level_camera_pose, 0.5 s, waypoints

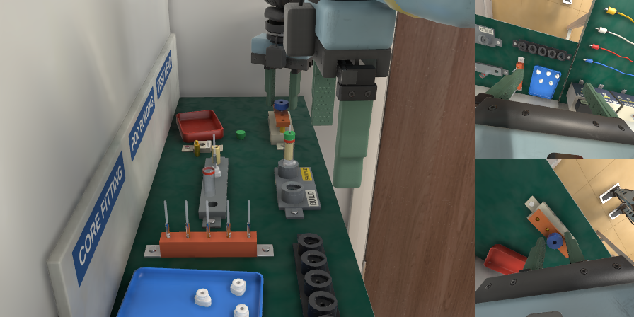R 81 340 900, 0 100 0, 89 0 -46, 36. L 81 183 391, 0 100 0, 1 0 -100, 110. Base. Camera 1206, 0 46 89, 100 1 0
R520585475500600500589500454036 L520546348500600500501500400110 B500500500

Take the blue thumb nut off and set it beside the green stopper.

R520585475500600500598500483026
